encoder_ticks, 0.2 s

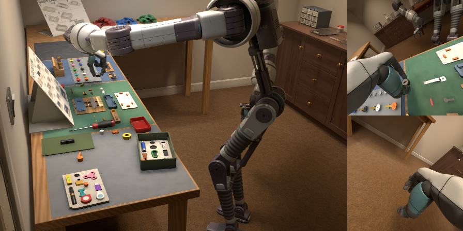R joints 11 63 -86 110 -23 -82 160, 74 -416 514, 0 -1 -100, 50 -86 1, 60, tips 21 18 153, 30 98 155, 6 98 154. L joints 98 33 -87 60 119 -84 -96, 793 179 926, 1 2 -100, 49 87 2, 11, tips 21 -37 153, 23 -81 155, 9 -55 83. Torso joints 501. Base. Camera -431 1791 1676, 38 -81 -45, -90 -43 2
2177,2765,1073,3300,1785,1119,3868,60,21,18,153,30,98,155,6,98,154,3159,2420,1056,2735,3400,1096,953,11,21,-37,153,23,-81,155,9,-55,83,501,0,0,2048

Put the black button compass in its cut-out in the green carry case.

2177,2765,1073,3301,1785,1118,3867,60,22,18,153,30,98,155,6,98,154,3153,2508,1056,2849,3403,1110,975,0,22,-42,152,24,-75,154,9,-55,82,501,0,0,2048
